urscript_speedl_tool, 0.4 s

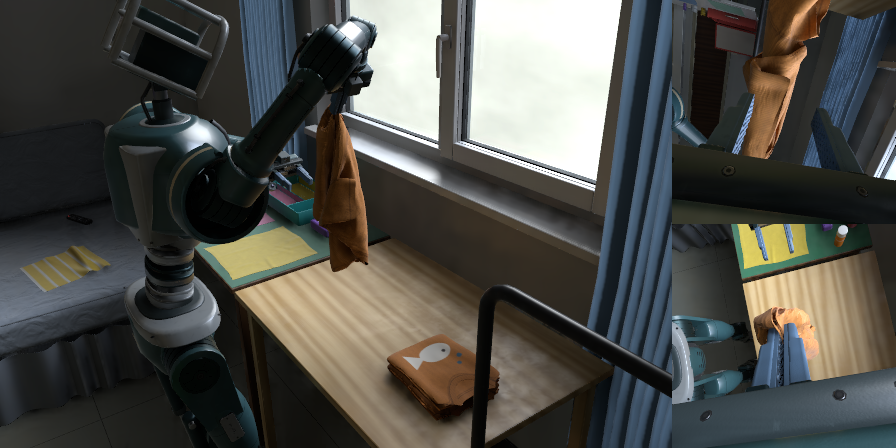R -17 350 1386, -27 85 46, 86 -1 52, 3. L -136 609 1583, 53 21 -82, 84 1 55, 56. Base. Camera 1674, -2 42 91, 100 5 0

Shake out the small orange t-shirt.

speedl(in_tool([0.000, 0.000, 0.000, 0.00, 0.00, 0.00]), a=5) # right
rq_move(254) # right
speedl(in_tool([0.000, 0.000, 0.000, 0.00, 0.00, 0.00]), a=5) # left
rq_move(124) # left
set_base([0.000, 0.000, 0.000])
